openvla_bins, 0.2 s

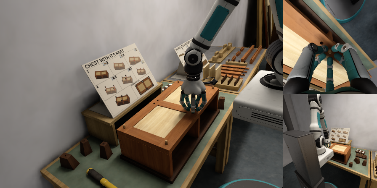R 241 64 948, 11 88 46, -73 39 -56, 26, tips 0 -21 146, 20 -7 146, 13 17 147, -12 17 146, -20 -6 147. Base. Camera 1457, -11 -88 -46

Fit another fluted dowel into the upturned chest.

127 103 131 129 133 131 43 128 128 128 128 128 128 128 128 128 128 128 128 128 128 128 128 128 128
